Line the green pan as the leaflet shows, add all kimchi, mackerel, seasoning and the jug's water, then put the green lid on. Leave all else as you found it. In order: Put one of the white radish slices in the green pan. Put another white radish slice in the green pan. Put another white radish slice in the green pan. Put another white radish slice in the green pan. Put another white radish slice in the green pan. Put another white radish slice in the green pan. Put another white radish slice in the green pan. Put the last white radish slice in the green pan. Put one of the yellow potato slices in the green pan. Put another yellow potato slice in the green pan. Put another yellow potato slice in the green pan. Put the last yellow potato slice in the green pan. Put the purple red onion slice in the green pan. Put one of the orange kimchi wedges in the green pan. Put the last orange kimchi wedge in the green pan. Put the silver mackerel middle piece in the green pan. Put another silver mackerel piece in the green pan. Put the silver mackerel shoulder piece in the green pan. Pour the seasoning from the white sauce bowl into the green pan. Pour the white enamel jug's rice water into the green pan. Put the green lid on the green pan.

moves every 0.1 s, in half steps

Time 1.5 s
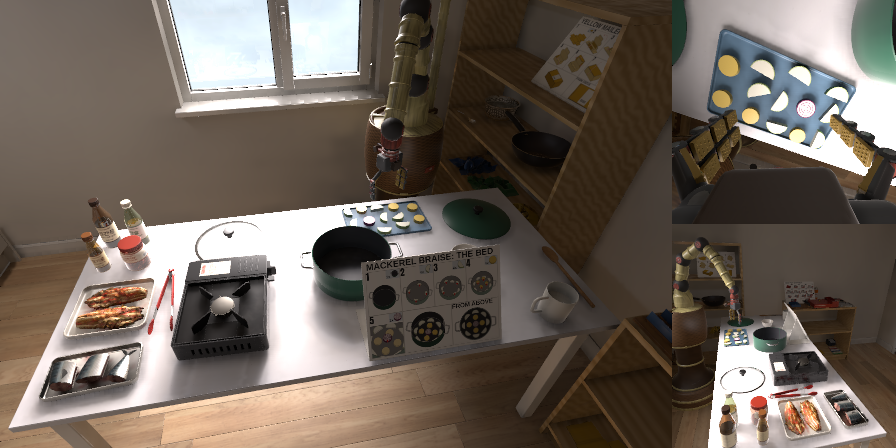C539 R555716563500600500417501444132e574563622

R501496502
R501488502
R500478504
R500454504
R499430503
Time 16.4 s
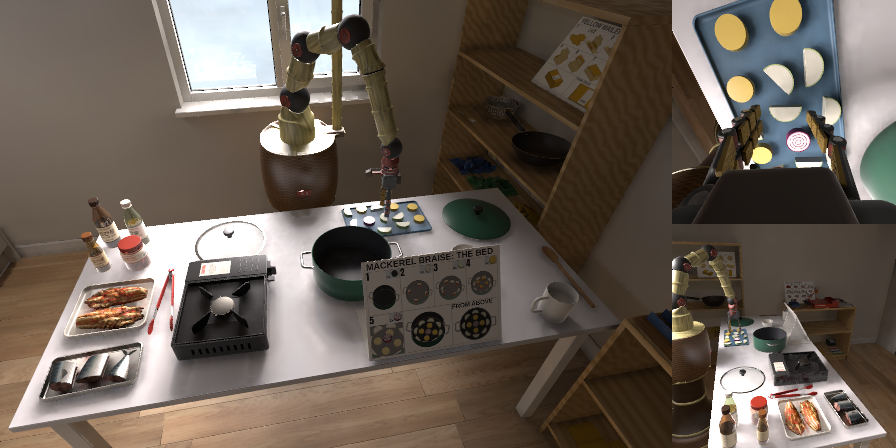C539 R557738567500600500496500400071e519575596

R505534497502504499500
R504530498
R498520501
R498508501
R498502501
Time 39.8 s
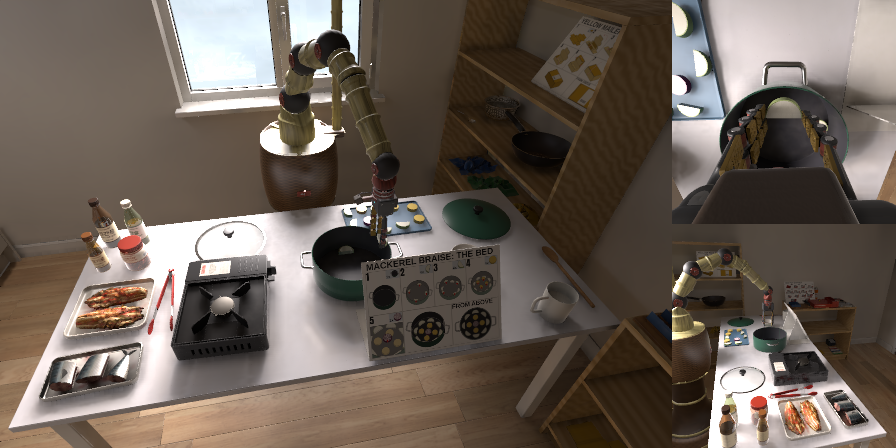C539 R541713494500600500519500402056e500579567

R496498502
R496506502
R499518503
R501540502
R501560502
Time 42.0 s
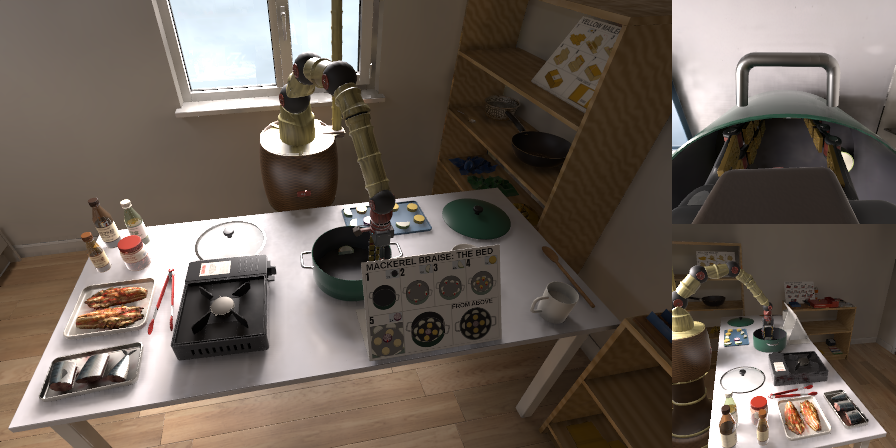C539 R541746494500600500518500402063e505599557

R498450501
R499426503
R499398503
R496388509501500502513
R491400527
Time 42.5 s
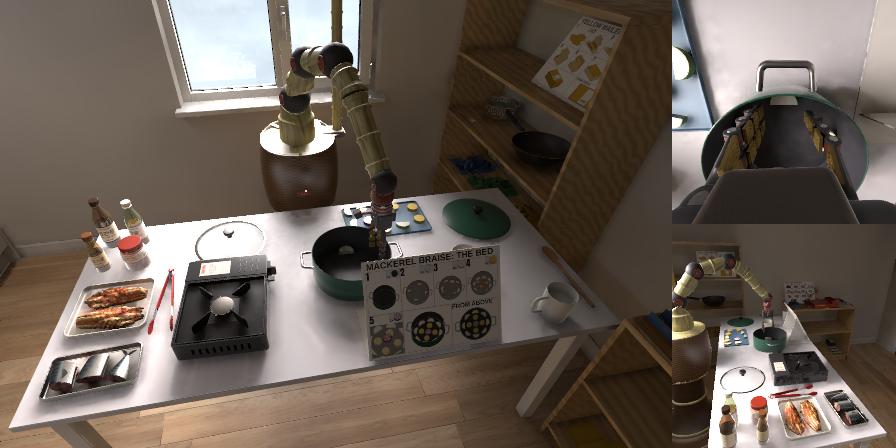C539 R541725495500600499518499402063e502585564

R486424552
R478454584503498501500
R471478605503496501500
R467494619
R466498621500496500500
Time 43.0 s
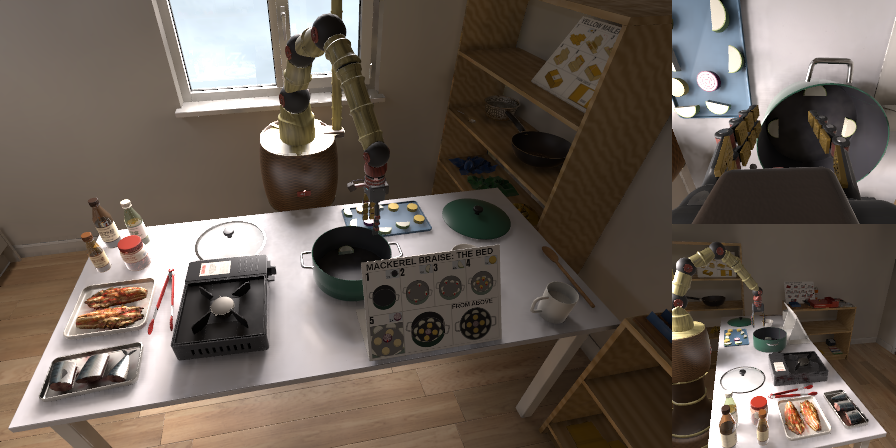C539 R535714517500600500520500402076e497569580

R466506621
R467514619503496501500
R469528615
R469540613503496501500
R470550612502496499500
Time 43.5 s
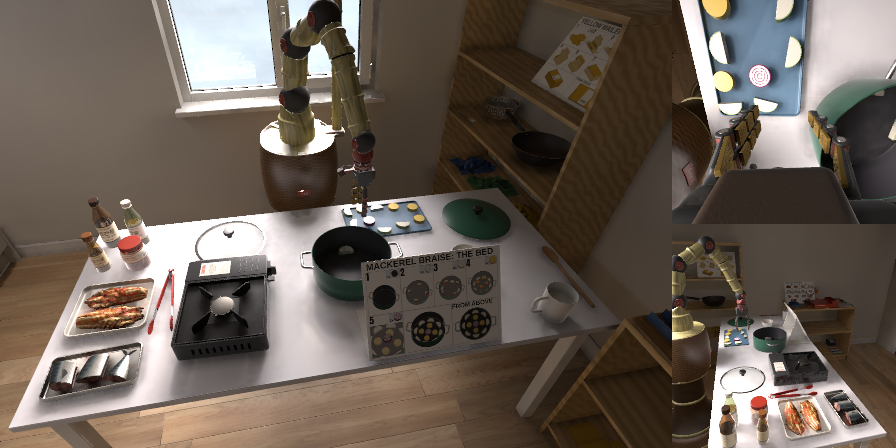C539 R528719546500600499523499403076e494562594

R469552610502496499500
R470550603
R474546593502498499500
R481532568502498499500
R486518543
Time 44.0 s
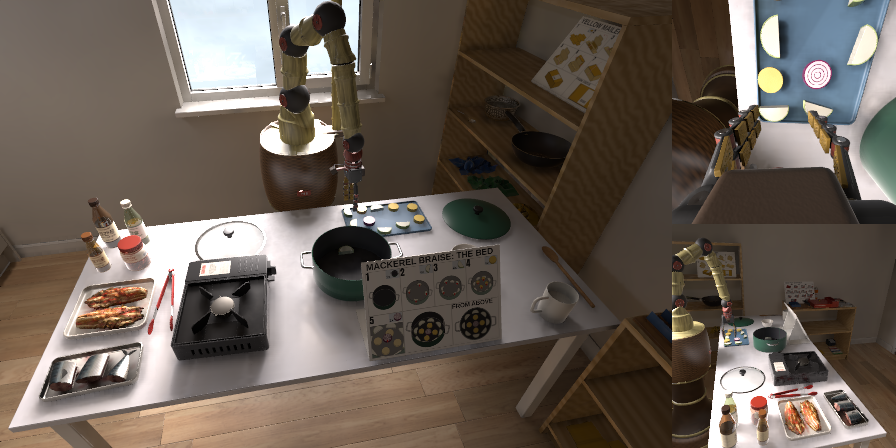C539 R521734573500600500526500403076e498565598

R492506520502498499500
hold
R498498501
hold
hold
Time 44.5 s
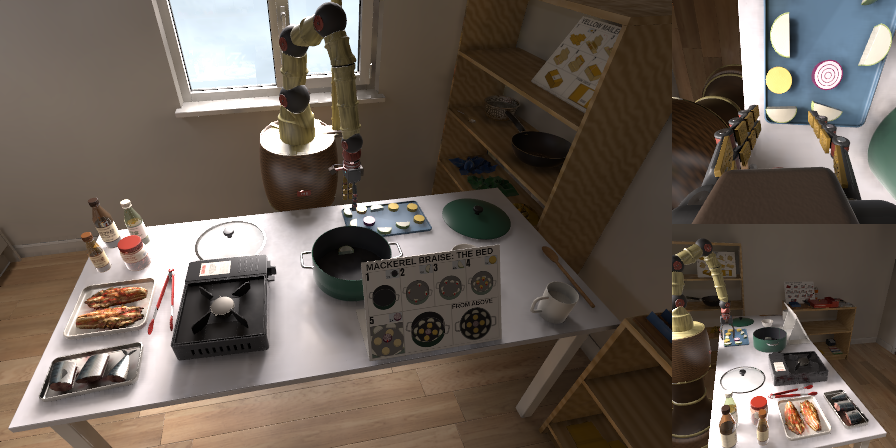C539 R520736577500600500527500404076e499566599

hold
R497502504
R498512505500502500500
R498522505
R498530505498502501500
R498532505
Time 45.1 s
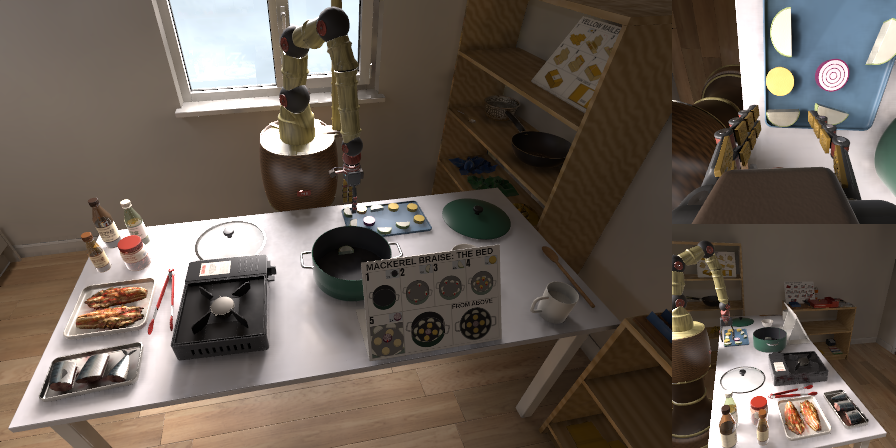C539 R519741578499600500525500403076e502570596

R500530504499502498500
R497520504
R496510502
hold
hold
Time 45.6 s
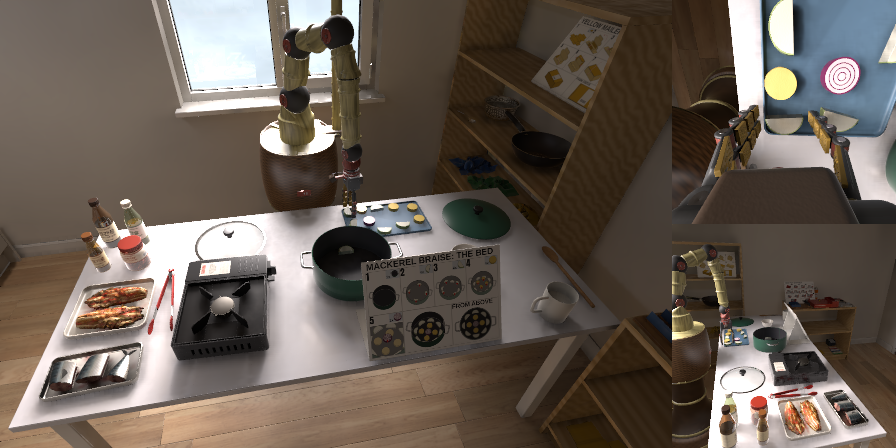C539 R519746578500600500524500403076e505574593

R499496503500500500478
hold
R498498501
hold
hold
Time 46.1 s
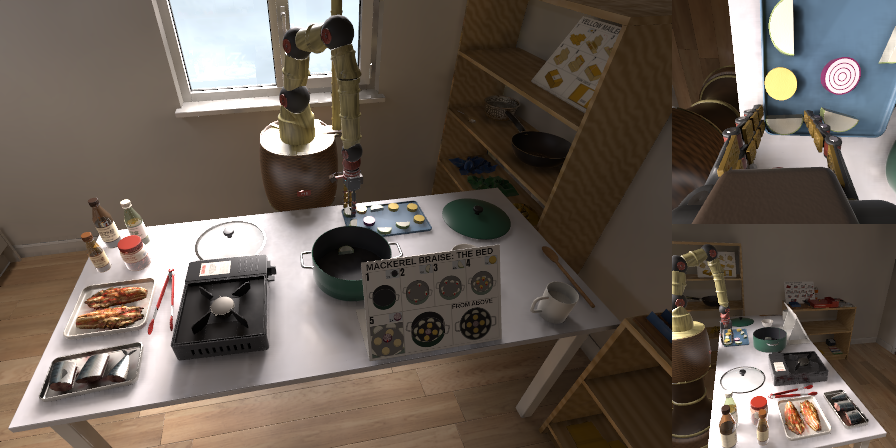C539 R520746578500600500524500403060e505574593

hold
hold
hold
hold
R498496501500500500497
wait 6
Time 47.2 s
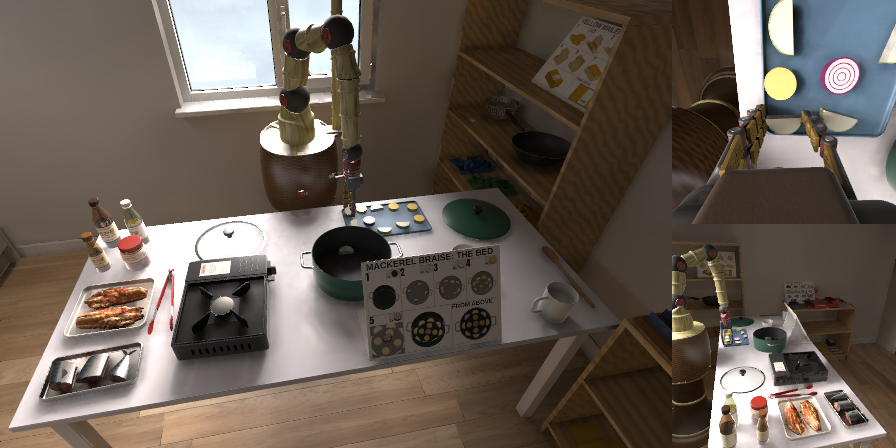C539 R520746578500600500524500403056e505574593

R498486501
R496472497
R493454481
R487440462
R480436440500502500500
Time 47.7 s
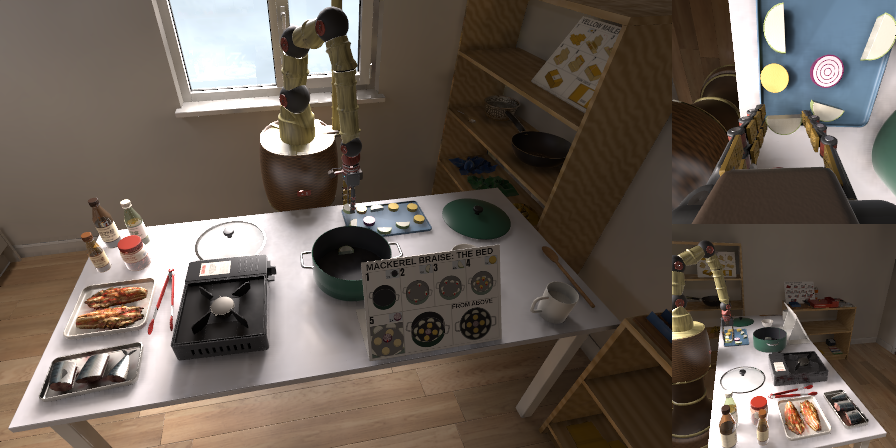C539 R518737574500600500525500403056e499568596

R477436424
R474438415498502501500
R474440410498504501500
R472440411
R473442408
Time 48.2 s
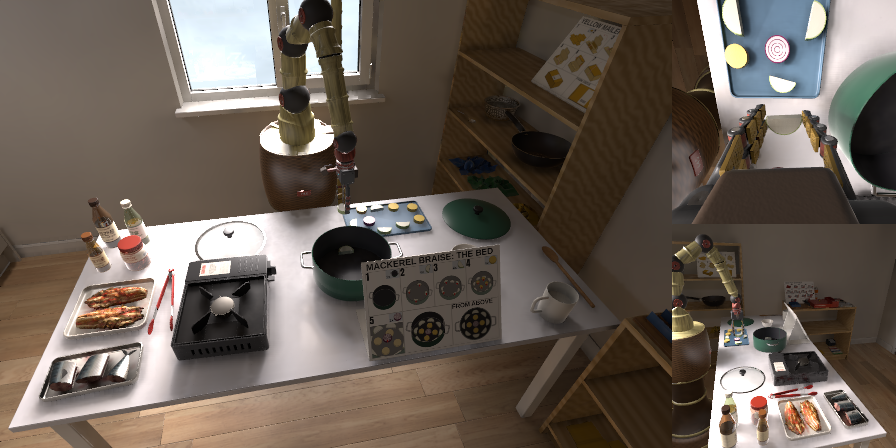C539 R513723554501600500522500403056e486560595

R470452407499504503500
R470464403
R470478398
R469490397498502501500
R467496398498504501500
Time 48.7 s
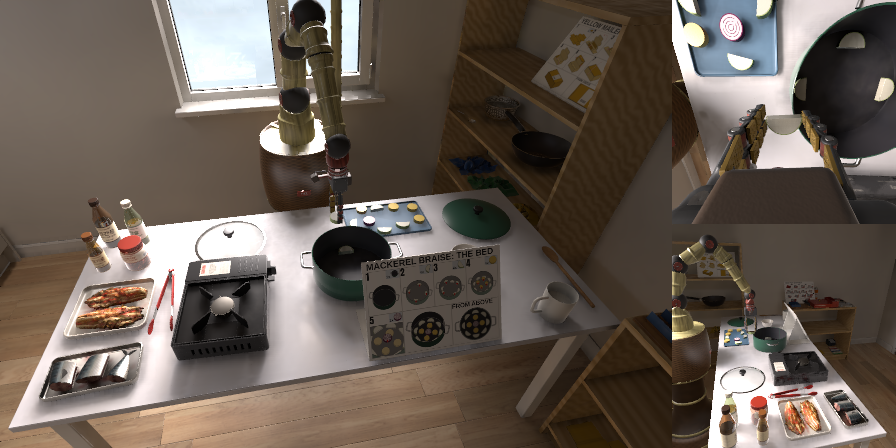C539 R504713524500600500520500402056e481561585

R467498398498504501500
R468498395498504501500
R469496397
R470496403498502501500
R471498414
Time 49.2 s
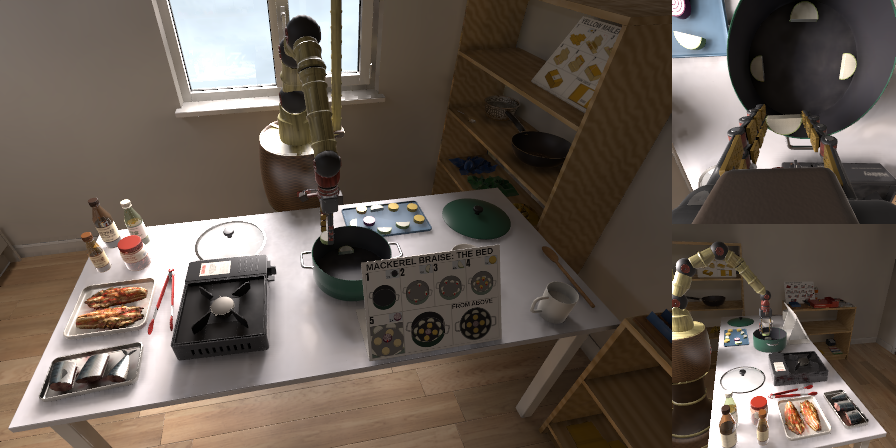C539 R496713496500600501518501402056e477571569

R479498437497502499500
R487496462
R493494483
hold
hold
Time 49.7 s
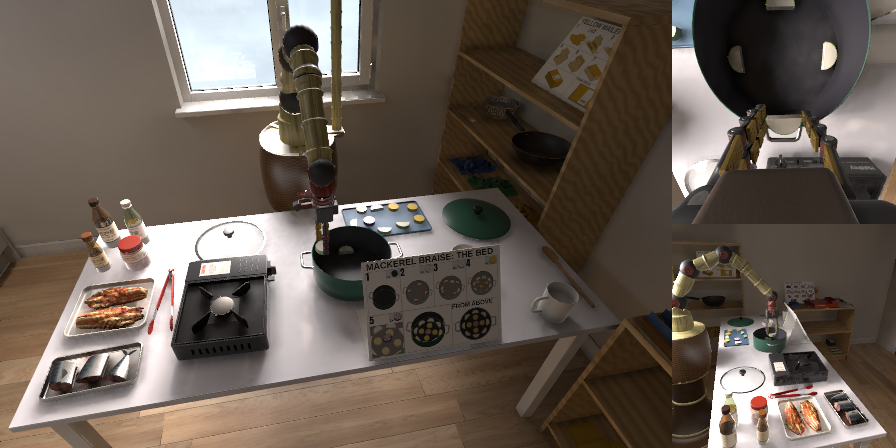C539 R493713486500600500517500401056e476575564

R499506503498502501500
R496520502
R496540502
R496556500498500501500
R496574502
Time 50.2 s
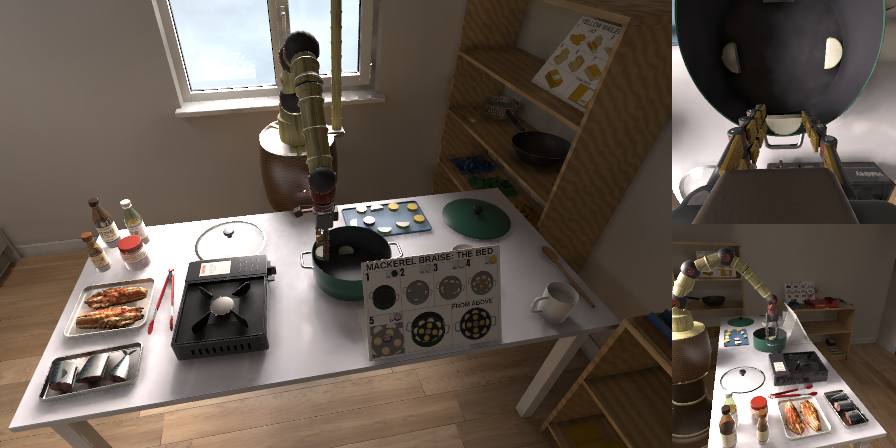C539 R493722486499600500516500401056e477579561

R499582503
R498580505
R499568503
R496552502
R496538502
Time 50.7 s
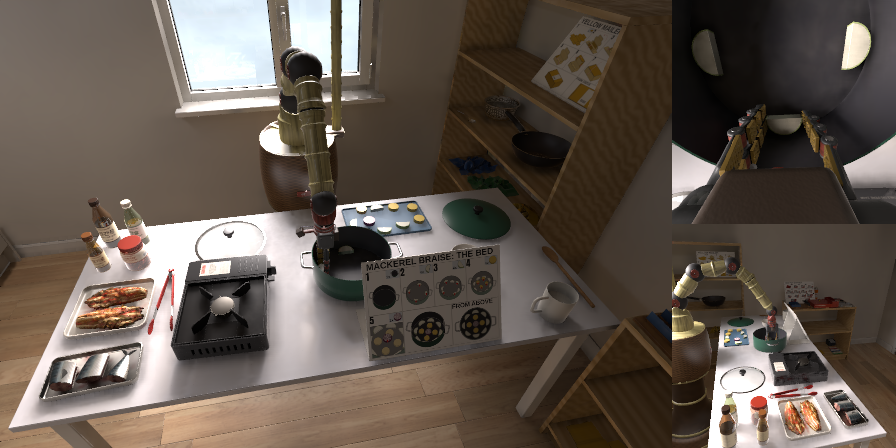C539 R493742486499600500516500401056e479592553

R498522501
R499512503499500498507
hold
hold
hold
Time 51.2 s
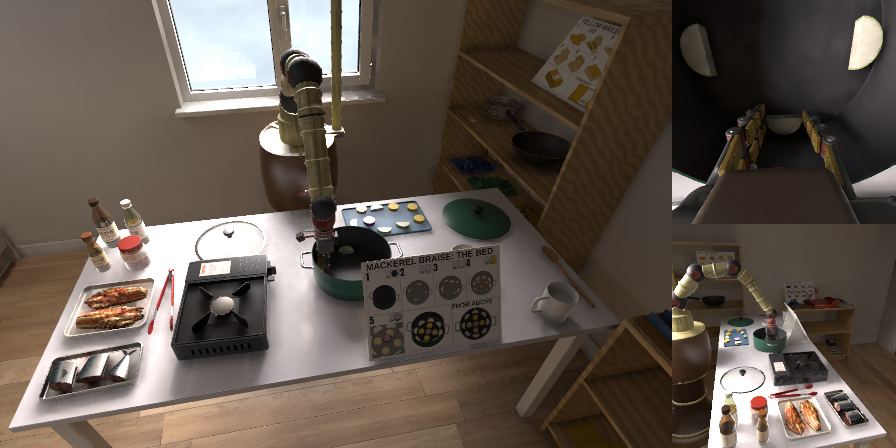C539 R493746486500600499516499401062e479595552

R498498501
hold
hold
hold
R498488501
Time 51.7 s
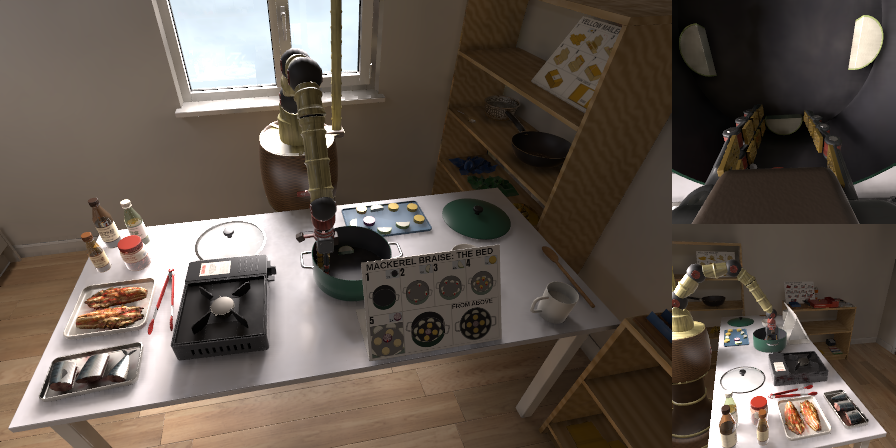C539 R493746486500600499516499401063e479595552

R498476501
R496452502
R497430504
R498404501
R499392507503500501512
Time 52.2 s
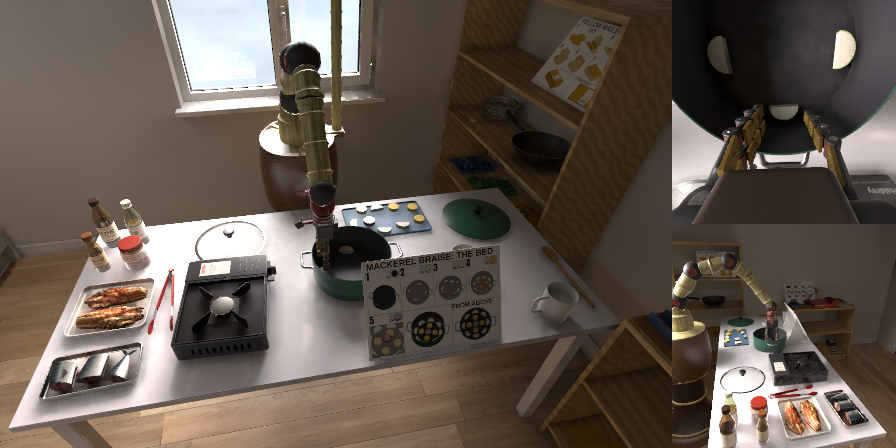C539 R493729487500600499516499401063e477585557

R508400520503502501500
R518420543503504501500
R532452571502506499500
R542476593500506500500
R547490608500508500500
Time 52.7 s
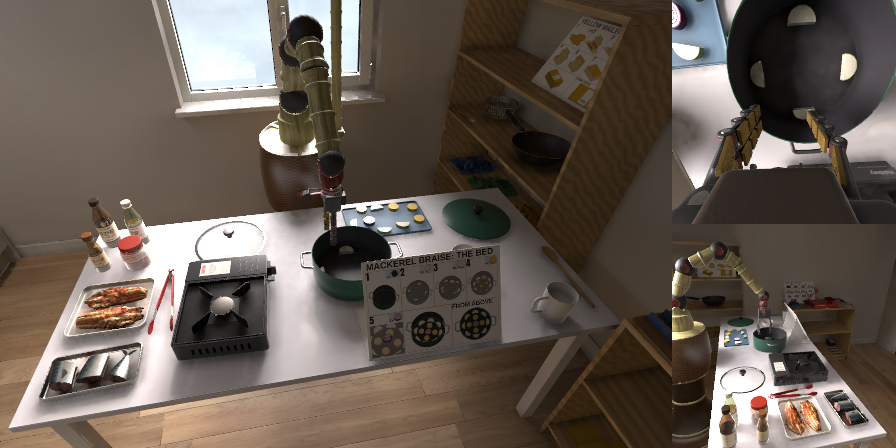C539 R501714504499600499511499401076e479570572

R549494612502508499500
R550498614502508499500
R549500612502508499500
R547506608502508499500
R545518605504508498500
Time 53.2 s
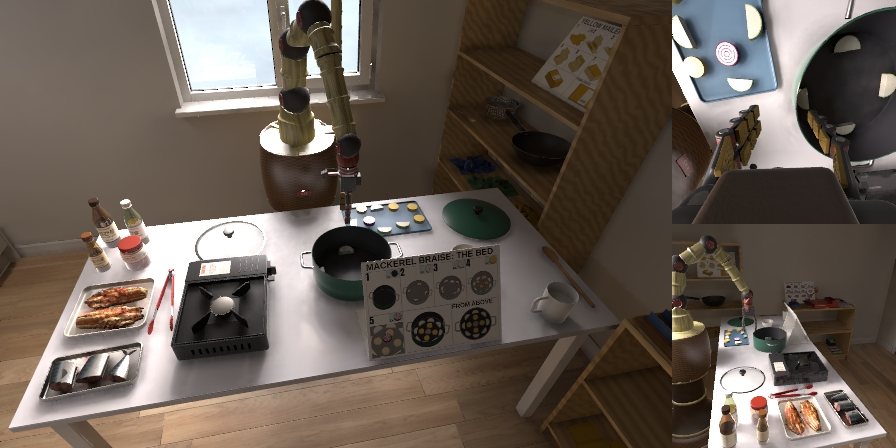C539 R515716533499600499503499400075e486562588

R543540595504510498500
R538560586502510499500
R532572576502508499500
R527570565502506499500
R519552546501504497500
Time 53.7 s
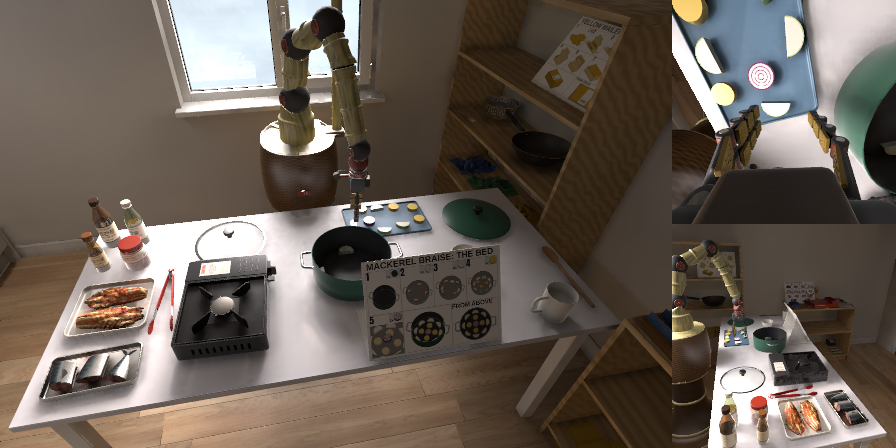C539 R524732554498600499496499400075e497567590

R511532530501502497500
R505512513501502497500
hold
hold
R499504503
